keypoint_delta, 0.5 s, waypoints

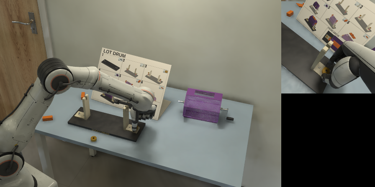R -15 1071 1236, -14 99 -2, 18 5 98, 10, tips 22 44 176, 22 87 177, 10 64 89, -14 60 80, -31 59 72. Base. Camera 1116, 1 58 82, 100 -1 0

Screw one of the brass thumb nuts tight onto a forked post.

R500500497500501516501500496t502528491i504475491m500500501r500500500l501500500 B500500500
